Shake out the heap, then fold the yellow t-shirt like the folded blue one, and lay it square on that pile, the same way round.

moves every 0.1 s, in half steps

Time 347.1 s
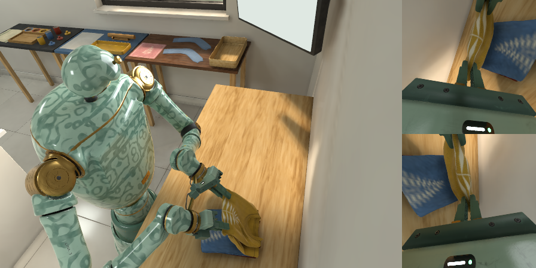C546 R502713347573566516568427492008e403695298 L505712374568566468432573507009e470707457

R472522501499498503500 L473522503501500502500
R475524502 L473524503
R476526504499500503500 L475526502499500503500
R475528502499500503500 L476528504
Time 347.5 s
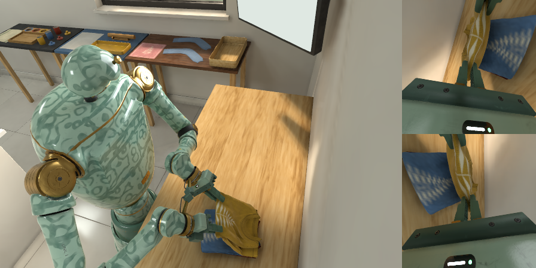C546 R496718347572567516569428492008e398696298 L500718374567567468431572508009e466709458

R475528502501500504500 L476528504499500503500
R479526501 L478528503
R487518502 L487518502
hold
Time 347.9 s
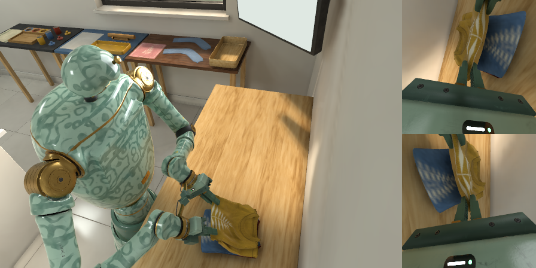C546 R492724348571569516570429492008e394697298 L496724374566568468430571508009e464711460

hold
hold
hold
R493512500 L494510502501500502500
R487524502 L487522502
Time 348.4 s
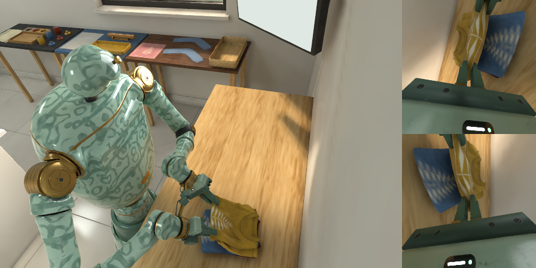C546 R491725348571569516570429492008e393697298 L495725374565569468430571508009e463711460

R484526501 L484526501
R484526501501500502500 L484526501
R486524500 L486526500499500503500
R486524500 L488524500
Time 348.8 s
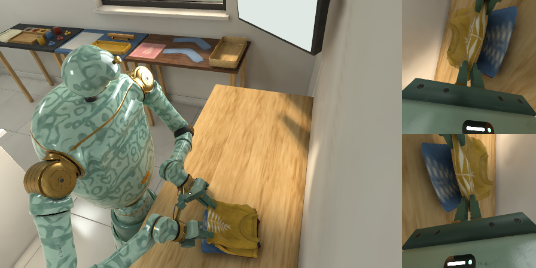C546 R488731348570569517571430491008e389698298 L492731374565569468429570508009e461712461

R490520499498500501500 L488522500
R491520501e488508508 L490520499e502500503
R491520501e488508508 L493518500
R493518500e491504504 L493518500
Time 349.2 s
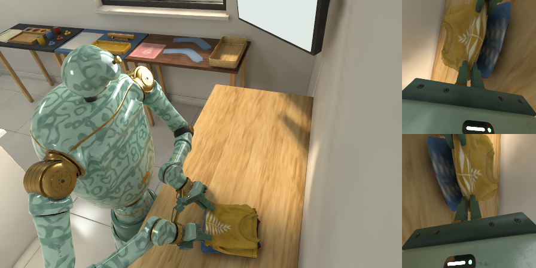C546 R486736348570570516571430492008e387700299 L490735374564570468429570508009e461712462

R494518499e492504503 L494518502
R494518499 L494516502
R496516501 L496516501
R496514501 L496516501
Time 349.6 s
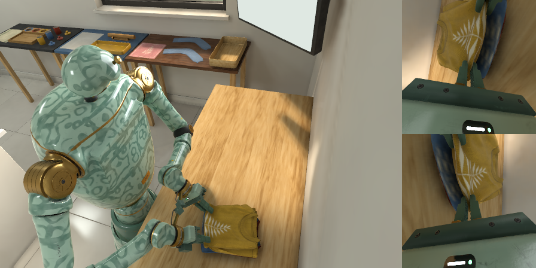C546 R485740348570570516571430492008e385700300 L489739374564570468429570508009e461713463

R497514502 L496514501
R498512501 L498512501
R499508498 L498508501
hold
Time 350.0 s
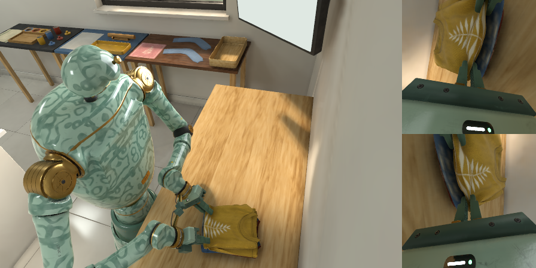C546 R485742348570569516571430492008e384701301 L488742374565569468429570508009e460713463

hold
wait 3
R497502499 L498502501
R494502502 L496502501
R493502500 L494502502
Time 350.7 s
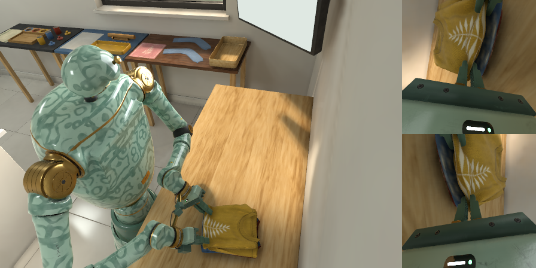C546 R484742348570569516571430492008e384701301 L488742374564569468429570508009e460713463

R493502500501500502506 L494502502501500502506
R493500500 L494500502
R493496500499500503506 L494494502500498500505
R494494502 L493492500
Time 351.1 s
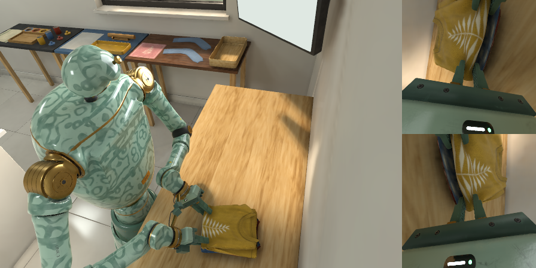C546 R483742348569570516572431492019e383700300 L486741375564570469429569508020e459713463

R494494502500500500506 L494494499500500500505
R494494502 L496494501
R496492501500500500506 L494492502500500500506
R496492501 L494492502
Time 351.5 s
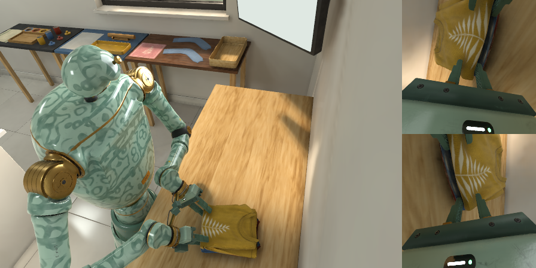C546 R481741348569570516572431492031e382700300 L485740375564570469429569508031e458714463

R496494501500500500505 L493494500500500500506
R494494502 L494494499
R494494502500500500506 L496494501500500500505
R496494501 L494494502
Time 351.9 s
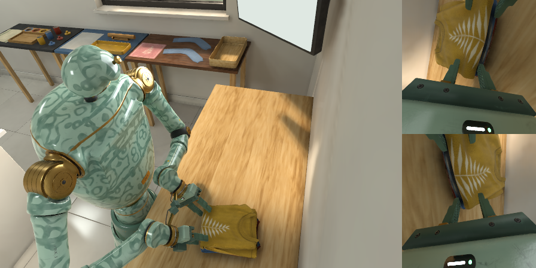C546 R480739348569570516572431492042e382700299 L484739375564570469428569508042e457714463

R494494499 L494494502
R491490501501500504500 L491490501499500506500
R487484502502500511500 L488484500500500512500
R488480500502500518500 L488480500502500518500
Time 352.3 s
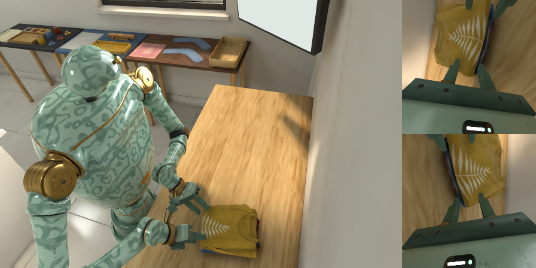C546 R478737348566574517575435491042e382698298 L482736375560574469424565509042e456715462

R491478501501500521500 L491478501503500519500e490502485
R494476502503500522500 L494476502503500522500e492502481
R496474501502500525500 L497474502503500522500
R500472500502500525500 L500474500503500522500
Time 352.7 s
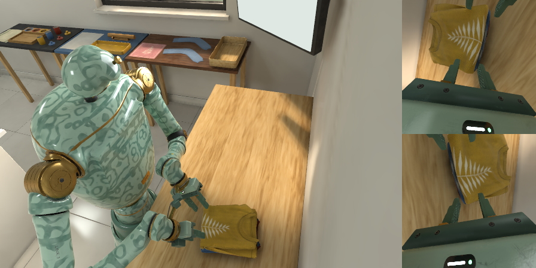C546 R477731348552584518585449490042e389695295 L481731375547583470415551510042e453716458

R503472501503498522500 L502474499503500522500
R503478501501500521500 L503478501504500521500
R503482501502500518500 L504480499502498518500
R503488501502500511500 L502488499502498511500
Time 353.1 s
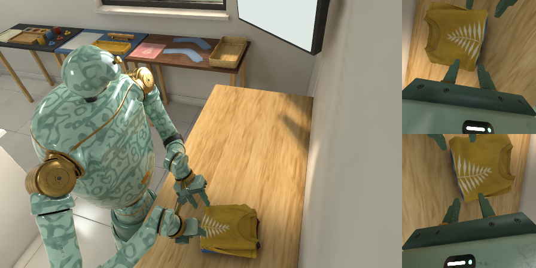C546 R478727348541589520591461490042e399692294 L482727375535589471408539510042e449716451

R500496500501500504500 L500496500
L498500501500500500500
hold
hold
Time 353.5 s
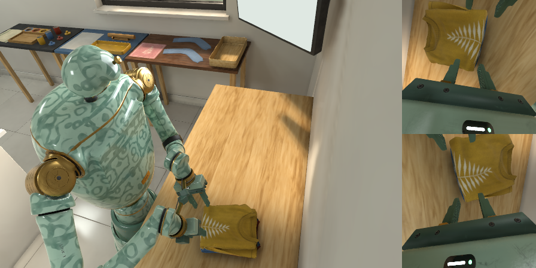C546 R478727348539590520592463489042e400692294 L481726375533590472408537511042e449716450

R498494494497504499511 L504494509502500499512
R496488486497508499522 L508490519503502498523
R496488483497510499500 L508488523503502498500
R496488483496512498512 L508488523503502498511
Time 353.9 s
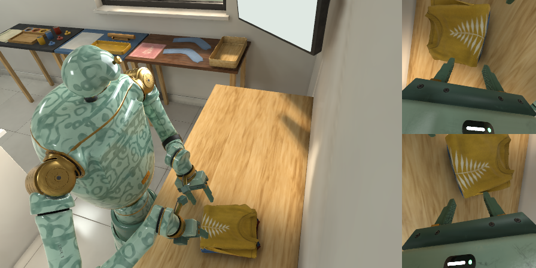C546 R477725345540590516591462485076e399690293 L483724379534590473408538512076e448716451

R495488484494512499500 L508488523503502498500
R495488484496510501511 L507488522503502498512
R495488484496510501500 L507488522503502498500e499500506
R495488484496510501511 L507488522503502498511
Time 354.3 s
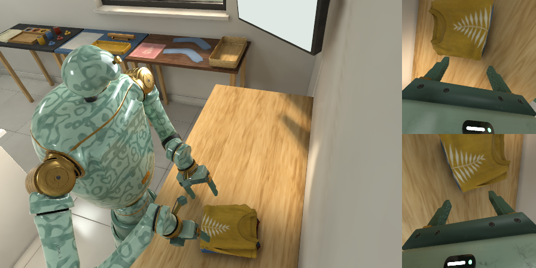C546 R476722342542590509590461478098e399689291 L485722384535590475409539515099e447717452

R495488484497510499500 L508490523503502498500
R495488484496510498512 L510490522505502497511
R495488484494510499500 L509488521
R495490484496510501500 L506488520504502499500
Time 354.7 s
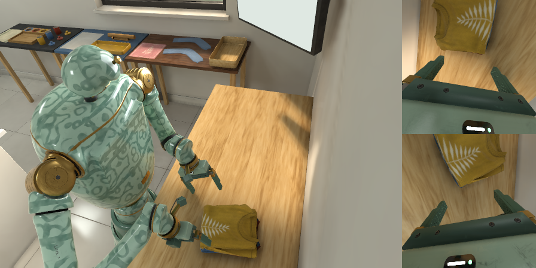C546 R475720339543590504588460474110e398687290 L487720388536590476410540517110e446717452

R496494491 L503492512
R499496498500502500500 L501498504
R500498500
hold
L500498500
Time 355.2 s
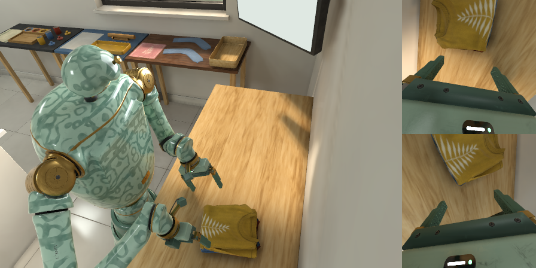C546 R475719337543590502587460471110e398686290 L487719390536591477410540518110e445717451

R498494501e501494502 L500492500e504492502
R498482501e501476497 L500480500e505482504
R498468501e501456494 L498470501499500498500e503468505
R500458500e501446494 L498460501e499460503
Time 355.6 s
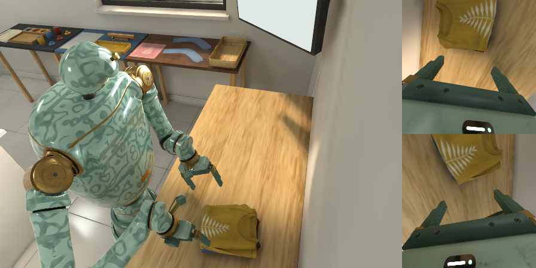C546 R475715337543590502587460471110e398681289 L487715390536590477410541518110e445714452

R500450500e502442496 L498450501e494456494
R498450501e501444497 L498448501e493456490
R498456501e499448498 L500456500e498456497
R500460500e497452499 L500460500e502456503
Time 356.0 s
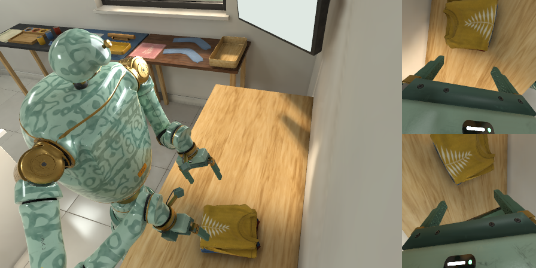C546 R474705338543590502587460471110e398669288 L487705390536590477410541518110e444704450

R500458500499500498500e497452499 L500458500e503456505
R500458500e497452499 L498458501e502456503
R500462500e498456501 L498462501e503458505
R500464500e497458502 L500464500e504458507
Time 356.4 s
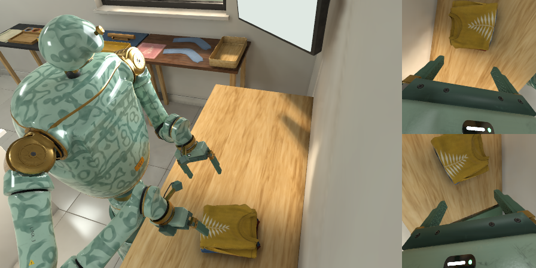C546 R475696337543590502587459472110e398658288 L487696390536590477411541518110e444694451

R498462501e498456501 L500462500e503458505
R498458501e498454501 L500458500e501456502
R500458500e498454501 L498460501e502456503
R500462500e498456501 L498462501e503458505
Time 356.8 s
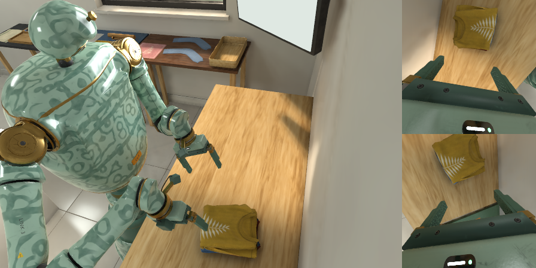C546 R475688337543590502587459472110e397649289 L487687390536590477410541518110e445685452

R500460500e500454500 L500460500e501458502
R498462501e500456500 L500462500e501458502
R498462501e500456500 L500462500e502458503
R498462501501500502500e500456500 L498462501e503458505
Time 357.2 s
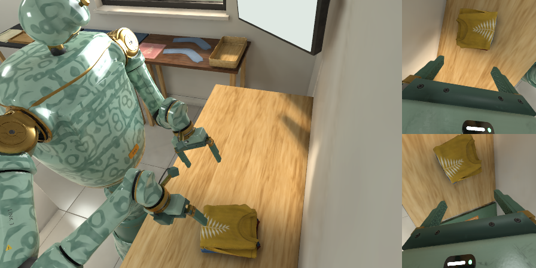C546 R475679338543590502587459472110e397639289 L487679389536590477410541518110e445676453

R500468500e498458501 L498468501e505458511
R500478500e498464501 L500478500e507462514
R500490500e498480501 L501490502e505480508
Re500494500 Le501494502
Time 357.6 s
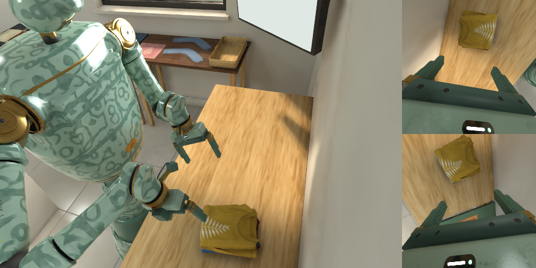C546 R475675337542590502587460471110e397632289 L487674390537590477411541518110e446669456

hold
hold
hold
B498500500
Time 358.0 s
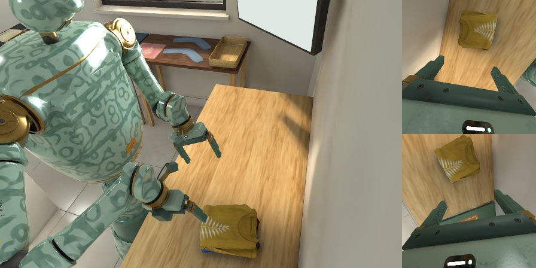C546 R475675337542591502587460471110e397632289 L487674390536590477410541518110e446669455

B490503500
B478508500
L493496504500500500500 B466511501
B456514501
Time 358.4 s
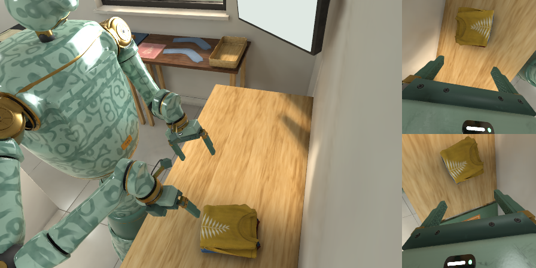C546 R468675343542591503587460471110e389632295 L480674395536591478410540518110e439669461

L493496504 B449517500
B447518500
B448518501
B452516501
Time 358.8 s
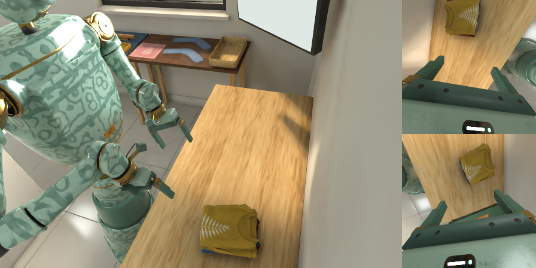C546 R449674358543590502587460472110e371632309 L461674411536590477410540518110e420669476

B459513500
B470510500
B483506500
hold
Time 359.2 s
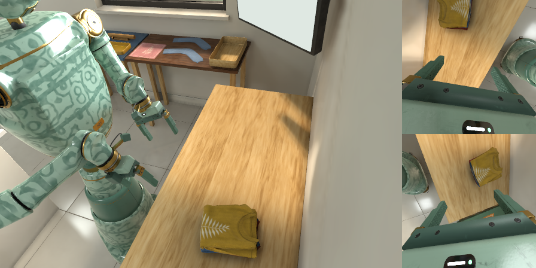C546 R438674367543590502587459472110e360632318 L450674420537590477410541518110e409669485

hold
hold
hold
hold
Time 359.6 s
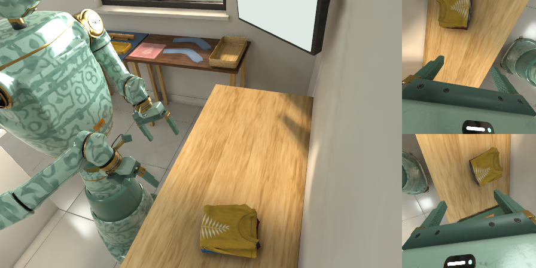C546 R438675367542590503587460472110e360632318 L450674419536590478410540518110e409669485

hold
hold
hold
R498498501
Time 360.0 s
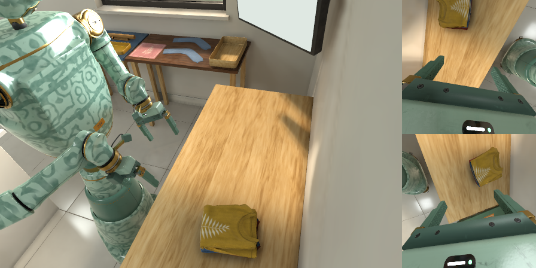C546 R438675367542590503587460472110e360632318 L450674419536590477410540518110e409669485

L498498501
hold
L500500500
R500500500
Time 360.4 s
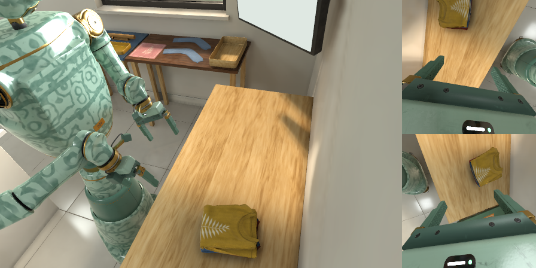C546 R438674367543590502587460472110e360632318 L450674419536590477410540518110e409669485

hold
hold
hold
hold
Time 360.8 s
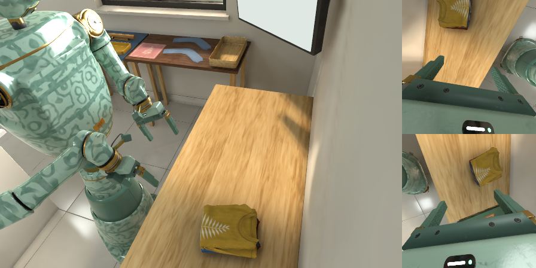C546 R438675367543590502587460472110e360632318 L450674419536590477410540518110e409669485

hold
hold
hold
hold
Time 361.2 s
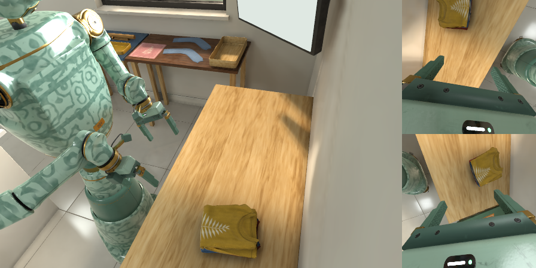C546 R438675367543590502587460472110e360632318 L450674419536590477410540518110e409669485

done
